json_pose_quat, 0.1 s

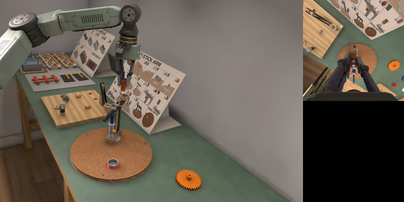R 717 -95 219, 0 0 -100, 37 -93 0, 16. Base. Camera 82 -665 560, 74 51 -44, 61 -78 13
{"arm": {"position": [0.717, -0.095, 0.219], "rotation": [0.000, -0.982, -0.191, 0.000], "gripper": 0.016}, "base": [0.000, 0.000, 0.000]}

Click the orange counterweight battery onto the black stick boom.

{"arm": {"position": [0.719, -0.099, 0.206], "rotation": [-0.004, -0.983, -0.183, 0.000], "gripper": 0.009}}
